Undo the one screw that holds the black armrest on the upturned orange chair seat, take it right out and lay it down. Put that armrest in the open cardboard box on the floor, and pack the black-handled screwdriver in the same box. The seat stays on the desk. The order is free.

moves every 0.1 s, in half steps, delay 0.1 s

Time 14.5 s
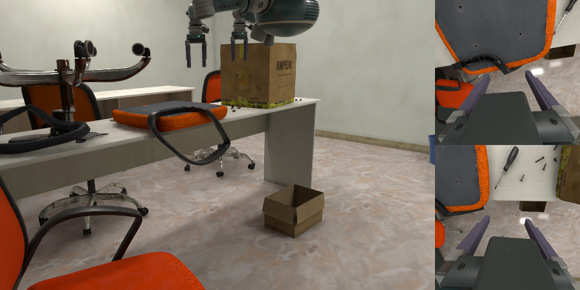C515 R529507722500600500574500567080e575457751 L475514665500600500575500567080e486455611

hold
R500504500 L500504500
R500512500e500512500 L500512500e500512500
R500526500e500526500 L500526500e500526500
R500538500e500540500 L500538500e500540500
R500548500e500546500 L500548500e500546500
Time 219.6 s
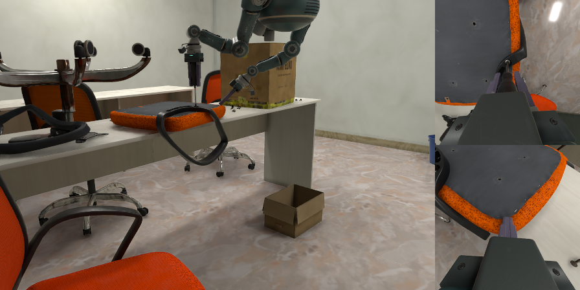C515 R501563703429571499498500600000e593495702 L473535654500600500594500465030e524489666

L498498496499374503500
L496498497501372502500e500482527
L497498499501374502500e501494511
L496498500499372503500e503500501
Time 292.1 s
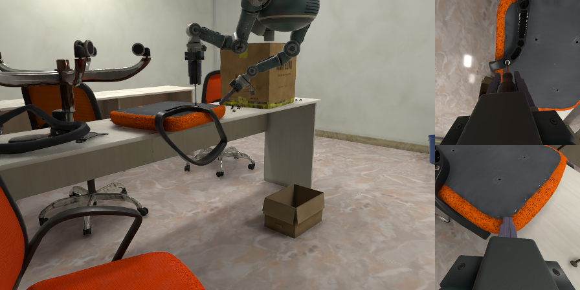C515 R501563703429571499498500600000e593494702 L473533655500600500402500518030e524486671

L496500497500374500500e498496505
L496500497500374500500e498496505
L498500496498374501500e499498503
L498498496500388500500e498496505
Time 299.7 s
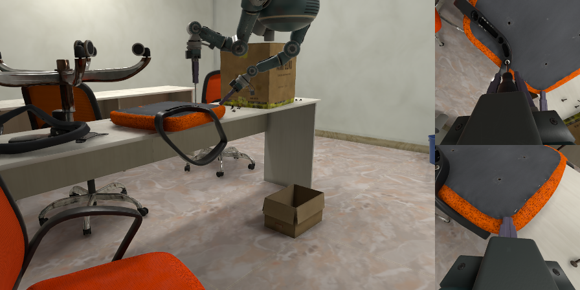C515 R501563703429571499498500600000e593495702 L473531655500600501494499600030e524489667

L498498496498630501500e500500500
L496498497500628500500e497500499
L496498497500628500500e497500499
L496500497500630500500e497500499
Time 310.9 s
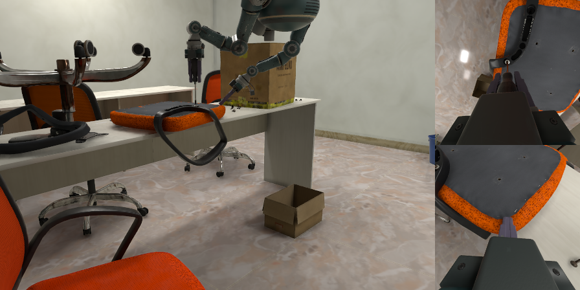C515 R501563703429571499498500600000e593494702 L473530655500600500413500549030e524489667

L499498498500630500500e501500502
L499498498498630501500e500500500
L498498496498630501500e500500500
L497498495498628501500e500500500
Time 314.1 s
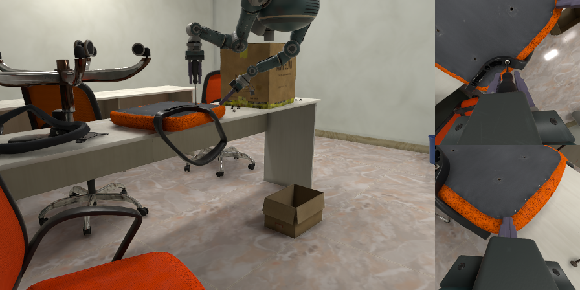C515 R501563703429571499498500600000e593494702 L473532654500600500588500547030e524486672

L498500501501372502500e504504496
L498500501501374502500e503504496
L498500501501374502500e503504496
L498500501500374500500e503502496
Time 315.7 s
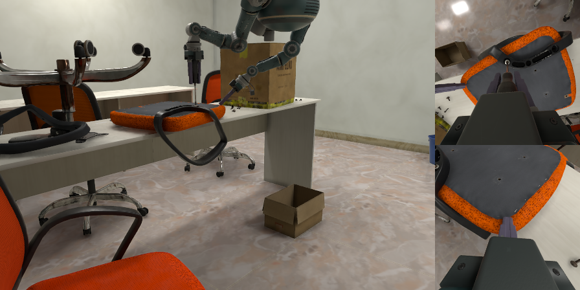C515 R501563703429571499498500600000e593495702 L472532655499600501431500428030e523485673

L499492498499448498500
L499488498500522500500
L499488498500582500500
L499494498500612500500
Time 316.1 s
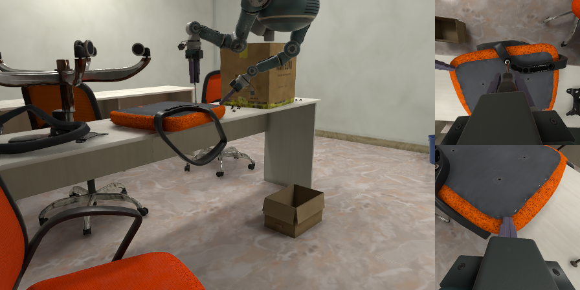C515 R501563703429571499498500600000e593495702 L473530655500600500431500427030e523486671

L500498500500626500500e503520470
L500498500500630500500e503510483
L500498500500630500500e502502495
L499498498500630500500e502500499
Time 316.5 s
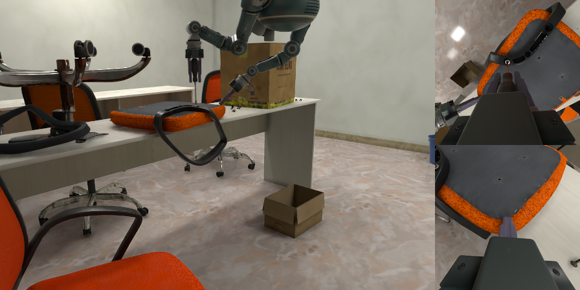C515 R501563703429571499498500600000e593494702 L473530655500600500400500506030e524489667

L501500497500630500500e503500501
L501500497500630500500e503500501
L499498498498628501500e503500501
L498498496498630501500e501500502
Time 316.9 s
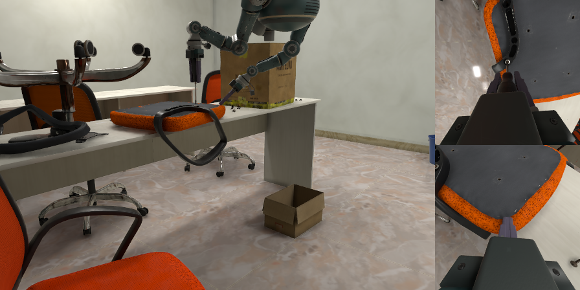C515 R501563703429571499498500600000e592494702 L473530655500600500441500581030e524489667

L498498496500630500500e500500500
L498498496500630500500e498500501
L498498496500630500500e498500501
L498498496500630500500e500500500
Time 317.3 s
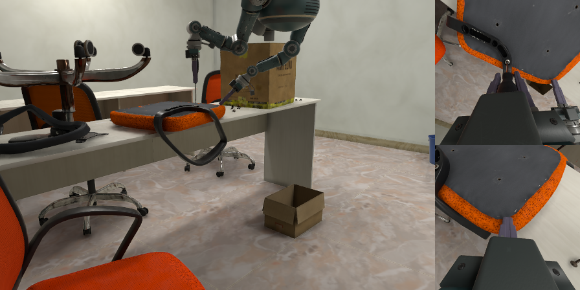C515 R501563703429571499498500600000e593494702 L474530655500600500526500597030e524489667

L496498496500630500500e499500498
L496500496498630501500e500500500
L496500497498628501500e500502500
L497498499500628500500e500500500
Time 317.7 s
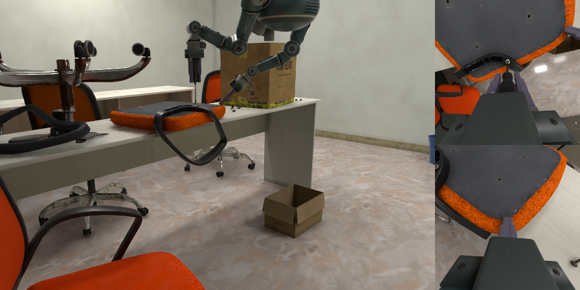C515 R501563703429571499498500600000e593494702 L473530654500600500591500541030e524489667

L496498497500630500500e497500499
L495498498500626500500e498500501
L496502502501602502500e502502499
L500502504501572502500
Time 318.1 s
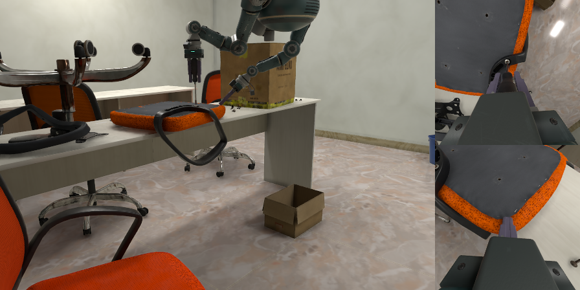C515 R501563703429571499498500600000e593494702 L473530654500600500592500461030e523489667

L501504502500538500500
L499504498
L496502496500502500500
L494500492
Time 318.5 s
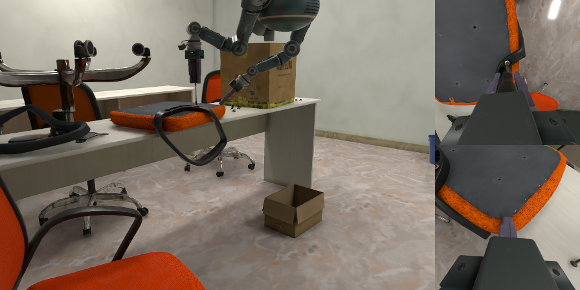C515 R501563703429571499498500600000e593494702 L473531655500600500584500446030e524490666

L493502490
L493504490
hold
hold
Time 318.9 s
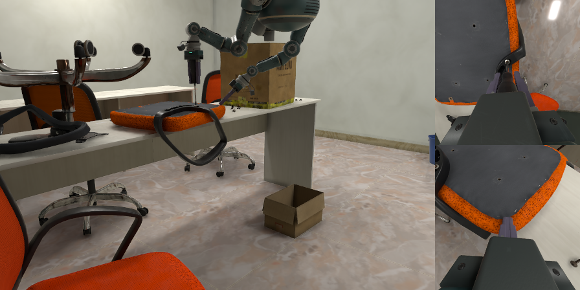C515 R501563703429571499498500600000e593494702 L472532654501600501584500446030e523490665

hold
L497498499496486502500
L501500502496468502500
L501500502498430501500e506482535
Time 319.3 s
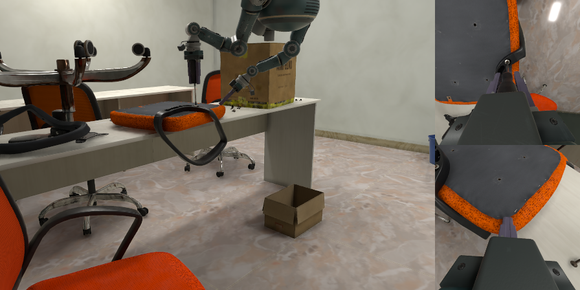C515 R501563703429571499498500600000e592494702 L473532654500600500589500454030e523489666

L502500499500398500500
L500500500500378500500
L500500500500374500500e501492515
L500500500501372502500e504502500
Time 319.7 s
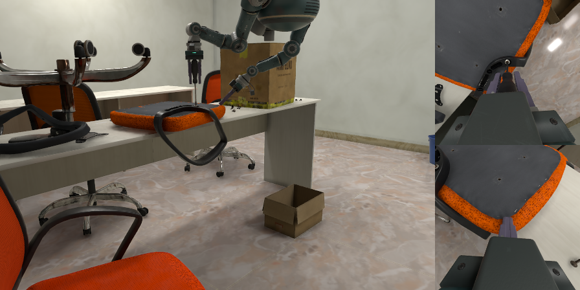C515 R501563703429571499498500600000e593494702 L473532654500600499596500528030e523485673

L500500500501374502500e505508491
L500500500501374502500e505506493
L498500501500372500500e504506494
L498500501501372502500e503504496
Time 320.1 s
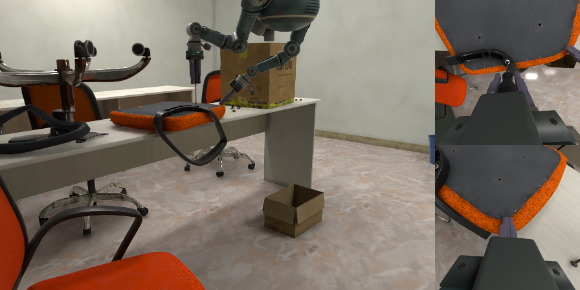C515 R501563703429571499498500600000e593494702 L474532654500600500542500591030e524486671

L496500502500372500500e501502497
L496500502500374500500e502500499
L496500500498372501500e502500499
L497500499499372503500e503502501
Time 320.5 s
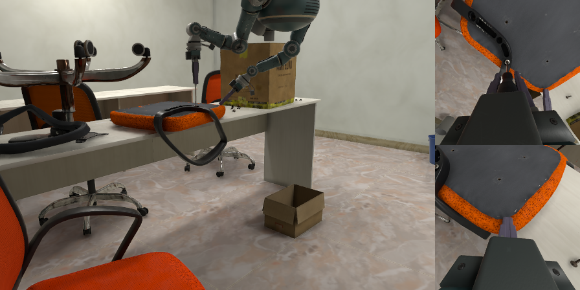C515 R501563703429571499498500600000e592494702 L473532655501600500458500591030e524486671

L497500499499372503500e501500502
L496500497498372501500e499498503
L495500498498372501500e498494505
L496500497500372500500e496494506
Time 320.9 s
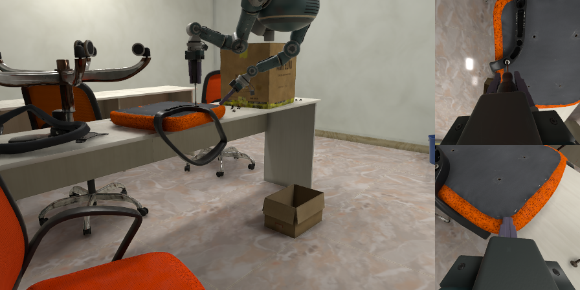C515 R501563703429571499498500600000e593494702 L473532655500600501403500526030e524486672

L496500497498374501500e498496505
L496500497500372500500e496496506
L496500497499374498500e496496506
L497500495499374498500e496494506
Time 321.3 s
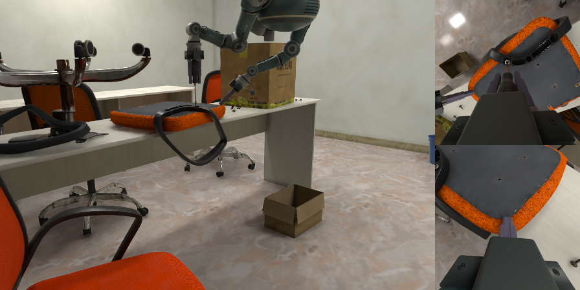C515 R501563703429571499498500600000e593495702 L472532655500600501417500444030e523485673

L498498496499384498500e498494505
L498492496500448500500
L499486498499522498500
L499488498497584499500
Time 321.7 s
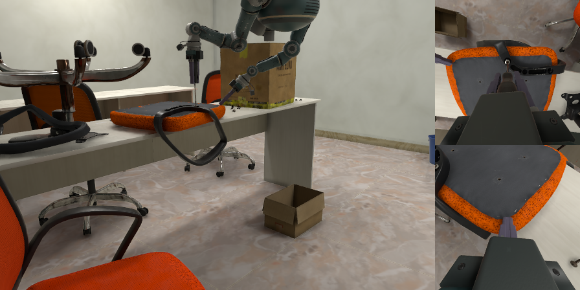C515 R501563703429571499498500600000e593494702 L472531655500600500445500417030e523485673

L500494500498614501500
L501498502501626502500e506522471
L500498500502628499500e502512481
L500500500500630500500e501504493
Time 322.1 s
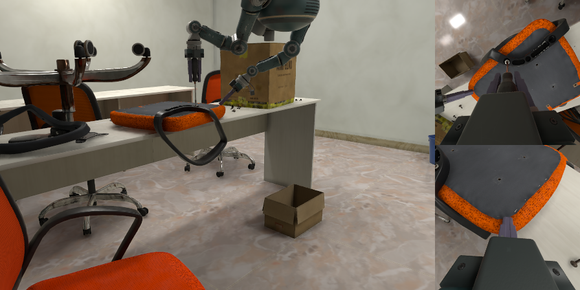C515 R501563703429571499498500600000e593495702 L473530655500600500401500483030e524489668

L500498500500630500500e502500499
L501498497500628500500e501500502
L501498497500630500500e501500502
L500500496498628501500e501500502
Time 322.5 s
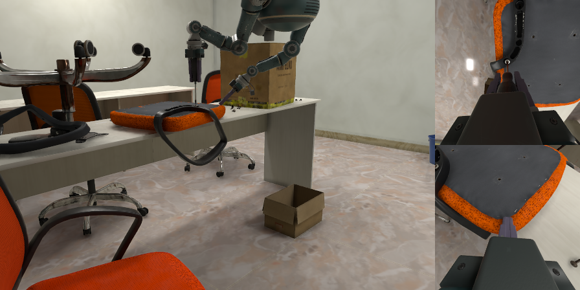C515 R501563703429571499498500600000e593494702 L473530655500600501424500565030e524489668

L498500496498630501500e501500502
L498498496498630501500e500500500
L498498496500630500500e498500501
L498498496500630500500e498500501
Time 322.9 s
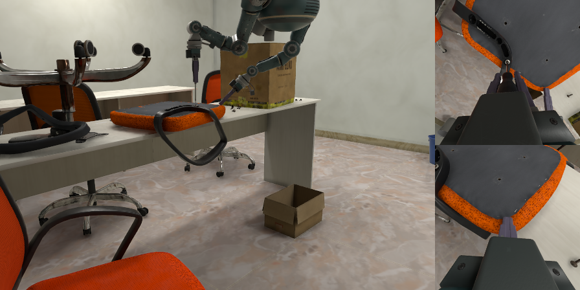C515 R501563703429571499498500600000e593495702 L474530655500600500502500600030e524489668

L497498495500632500500e497500499
L496498497498630501500e499498498
L496500497498628501500e499500498
L496500497498628501500e498500501
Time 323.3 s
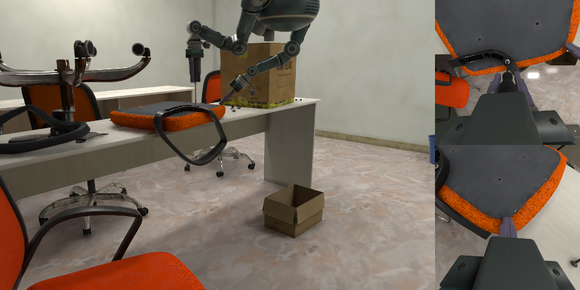C515 R501563703429571499498500600000e592494702 L473530654500600500579500561030e524488668

L496498496500630500500e497500499
L496498497500630500500e497498499
L496498500500626500500e497500499
L498502501500602500500e501504497
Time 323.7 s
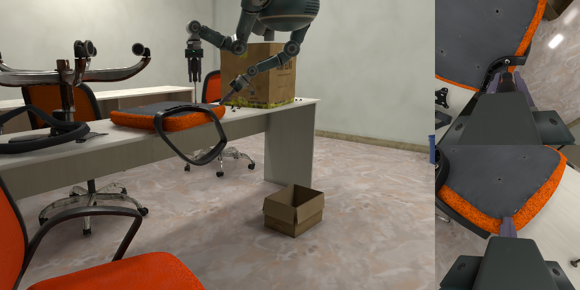C515 R501563703429571499498500600000e593494702 L473530654500600500598500478030e523488667

L499502503500574500500
L499504503500538500500
L497504499
L496502496
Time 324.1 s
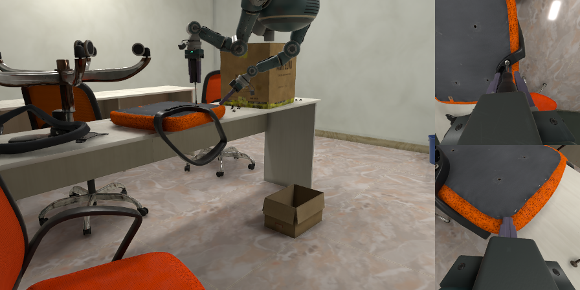C515 R501563703429571499498500600000e593495702 L473531655500600500585500447030e524490666

L494500492
L493502490
hold
L496502493
